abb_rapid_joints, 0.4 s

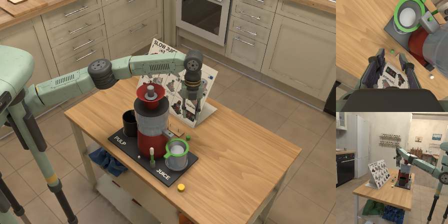R joints 55 101 86 33 80 101 -99, 415 -663 198, -13 -1 -99, -15 99 0, 37. Torso joints 617. Base. Camera -506 -743 1100, 71 14 -70, 18 -98 -1
MoveAbsJ [54.9,101.3,86.2,32.8,79.6,100.8,-98.6], vmax, fine, tool0;
g_MoveTo 37.1;
Set_torso [617.4];
Set_base [0.0,0.0,0.0];

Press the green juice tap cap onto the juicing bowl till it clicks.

MoveAbsJ [42.4,92.1,82.8,44.5,75.9,90.5,-109.6], vmax, fine, tool0;
